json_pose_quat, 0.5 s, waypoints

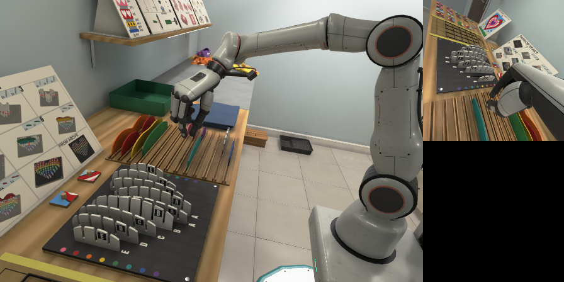R 620 -59 947, 5 8 -100, 62 78 10, 0, tips 22 52 176, 23 82 178, 8 62 105, -14 57 93, -31 56 85. Base. Camera 407 641 1302, 17 -87 -46, -96 -25 12
{"arm": {"position": [0.620, -0.059, 0.947], "rotation": [0.012, 0.328, 0.943, 0.046], "gripper": 0.000, "thumb": [0.022, 0.052, 0.176], "index": [0.023, 0.082, 0.178], "middle": [0.008, 0.062, 0.105], "ring": [-0.014, 0.057, 0.093], "little": [-0.031, 0.056, 0.085]}, "base": [0.000, 0.000, 0.000]}

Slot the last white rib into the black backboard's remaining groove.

{"arm": {"position": [0.580, -0.134, 0.947], "rotation": [0.021, 0.491, 0.870, 0.039], "index": [0.022, 0.082, 0.178], "little": [-0.030, 0.056, 0.085]}}
